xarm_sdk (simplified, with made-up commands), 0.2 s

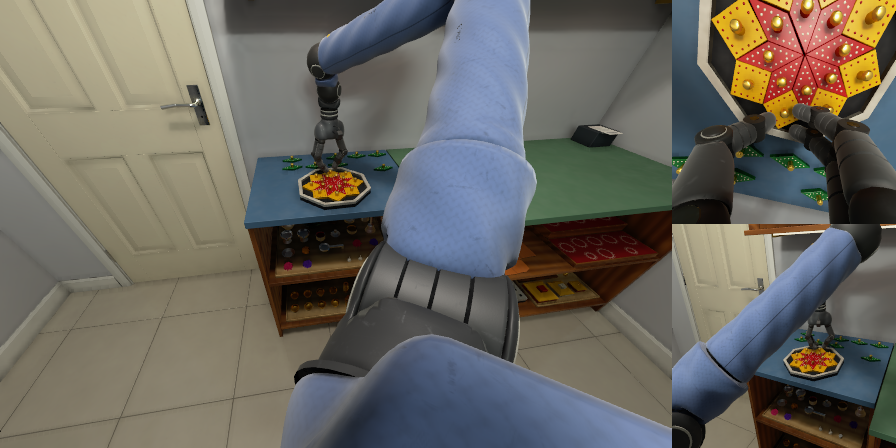R 508 -873 834, 1 1 -100, 63 77 1, 19, tips 0 -22 176, 15 20 178, -15 18 178. Base. Head -64 39. Camera 91 -85 1270, 34 -69 -63, -90 -44 0
arm.set_servo_cartesian([507.8, -873.0, 834.1, 179.5, 0.2, 140.7])
arm.set_gripper_position(104)
arm.move_thumb(0.0, -22.0, 176.3)
arm.move_index(15.2, 20.2, 178.3)
arm.move_middle(-15.2, 18.0, 177.6)
base.move(0.0, 0.0, 0.0)
head.move(-63.7, 39.0)

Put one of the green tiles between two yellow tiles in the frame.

arm.set_servo_cartesian([517.4, -878.4, 848.5, 179.5, 0.1, 139.2])
arm.move_thumb(0.0, -21.4, 176.3)
arm.move_middle(-15.2, 18.6, 177.7)
